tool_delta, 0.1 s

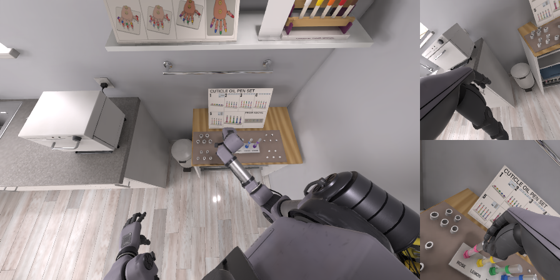R 93 791 348, 1 100 0, -4 0 100, 3, tips 15 38 124, 21 56 125, 5 56 125, -11 40 64, -27 38 58. L -290 730 -113, 0 100 0, 41 0 -91, 96, tips 15 12 123, 26 -105 124, 5 -106 125, -16 -106 122, -40 -102 103. Base. Camera 960, 0 92 40, 100 0 0

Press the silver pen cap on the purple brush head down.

R499499497500500500505t500496500i500503500m500504500r500500502l500500502 L500500500t500500500
